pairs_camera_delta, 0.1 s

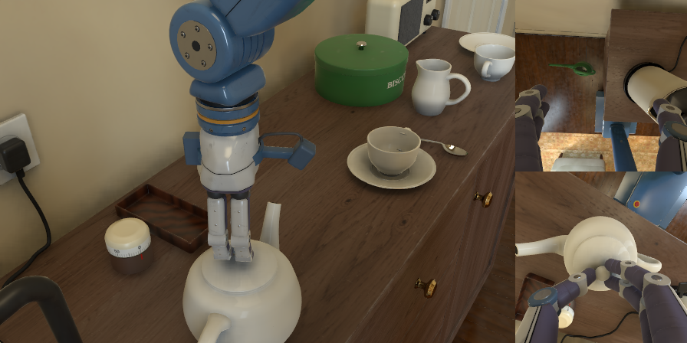R -22 77 612, 4 84 54, -11 54 -84, 9, tips 0 -14 145, 12 13 146, -12 11 146. L -432 142 283, 2 82 58, 60 -48 65, 126, tips 0 75 145, 12 -74 147, -12 -74 147. Camera 560, -4 -82 -57

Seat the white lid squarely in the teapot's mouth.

R: position x=+0 y=+0 z=+0 grip=-9 thumb thumb_x=+0 thumb_y=+1 thumb_z=+0 index index_x=+0 index_y=-2 index_z=+0 middle middle_x=+0 middle_y=-1 middle_z=+0 | L: position x=+0 y=+0 z=+0 rotation rx=-0.1 ry=+0.1 rz=-0.1
